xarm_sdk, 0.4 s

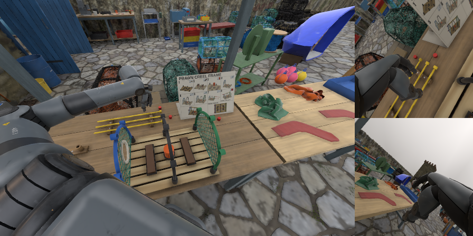R 421 -528 332, 65 -15 -74, 73 -15 67, 52, tips 16 0 124, 28 92 125, 6 44 75, -13 40 66. L 518 412 187, -26 -5 -96, -93 -24 27, 47, tips 17 -15 123, 26 -78 125, 6 -79 125, -15 -79 121. Base. Camera 122 33 656, 61 28 -74, 42 -91 0
right.set_servo_cartesian([420.8, -528.2, 331.8, 138.1, 0.6, 78.1])
right.set_gripper_position(457)
right.move_thumb(16.5, -0.2, 123.8)
right.move_index(27.7, 91.9, 125.0)
right.move_middle(5.6, 44.0, 74.9)
right.move_ring(-13.1, 39.9, 66.4)
left.set_servo_cartesian([517.6, 412.2, 186.6, 164.4, 1.0, -76.0])
left.set_gripper_position(418)
left.move_thumb(17.0, -14.9, 123.3)
left.move_index(26.4, -78.2, 124.6)
left.move_middle(5.6, -79.0, 124.7)
left.move_ring(-15.5, -79.2, 121.1)
base.move(0.0, 0.0, 0.0)

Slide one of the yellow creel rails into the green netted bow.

right.set_servo_cartesian([421.1, -528.3, 331.7, 138.1, 0.7, 78.0])
right.set_gripper_position(458)
right.move_thumb(16.6, 0.2, 123.8)
right.move_index(27.6, 92.1, 125.0)
right.move_middle(5.6, 44.0, 75.0)
right.move_ring(-13.1, 39.9, 66.5)
left.set_servo_cartesian([494.1, 495.9, 134.1, 155.8, 0.2, -62.1])
left.move_thumb(17.1, -15.1, 123.4)
left.move_index(26.3, -78.4, 124.6)
left.move_middle(5.6, -78.8, 124.7)
left.move_ring(-15.6, -79.8, 121.1)
base.move(0.3, 0.0, 0.0)
